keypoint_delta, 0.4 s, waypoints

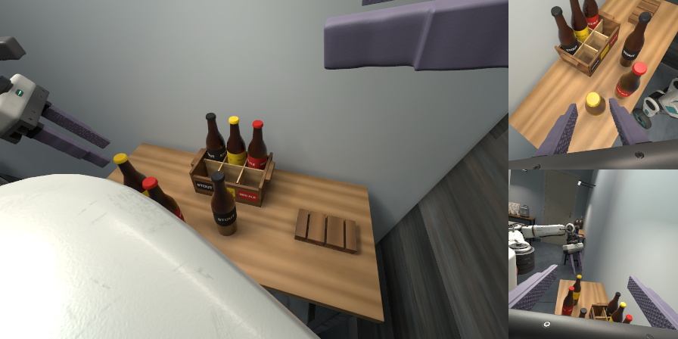R 82 28 190, -86 22 46, 45 -9 89, 128. L -337 304 344, 42 88 21, 44 0 -90, 58. Base. Camera 1361, 0 73 69, 100 0 0

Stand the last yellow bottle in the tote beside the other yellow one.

R500500500 L531564515499499501499499500 B500500500
